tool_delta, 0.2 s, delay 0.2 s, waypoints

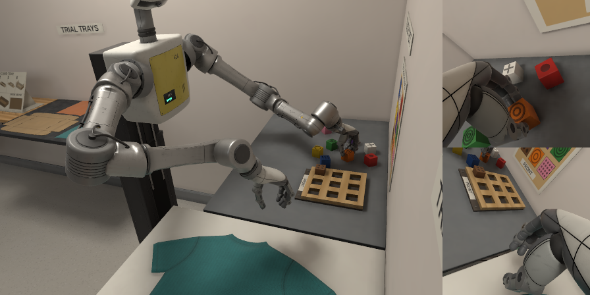R 83 616 786, -2 100 1, 96 1 27, 38, tips 14 24 134, 25 78 136, 7 78 136, -11 79 131. L 451 709 1193, 2 100 2, -90 3 -43, 31, tips 15 -28 134, 25 -75 135, 7 -76 135, -11 -73 131. Base. Camera 1528, -5 47 88, 99 11 0

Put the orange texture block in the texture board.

R500500500499499500501t500500500i499500500m500501500r500500500 L500500460501500500486t501481495i499514497m500508498r500502500 B501500500
